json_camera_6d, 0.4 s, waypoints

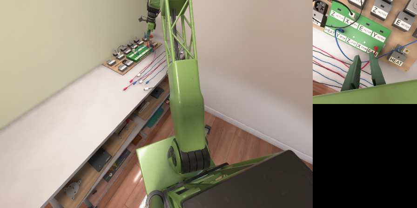R -78 -564 994, -25 57 78, -11 -82 56, 21. Base. Head -20 55. Camera 632, 0 -57 -82
{"arm": {"position": [-0.078, -0.564, 0.994], "rotation": [-0.962, -0.056, -0.266, -0.108, -0.820, 0.562], "gripper": 0.021}, "base": [0.000, 0.000, 0.000], "head": [-0.343, 0.967]}

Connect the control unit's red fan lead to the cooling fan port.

{"arm": {"position": [-0.096, -0.508, 0.943], "rotation": [-0.958, -0.256, 0.129, 0.284, -0.790, 0.544], "gripper": 0.021}, "base": [0.000, 0.000, 0.000], "head": [-0.341, 0.967]}
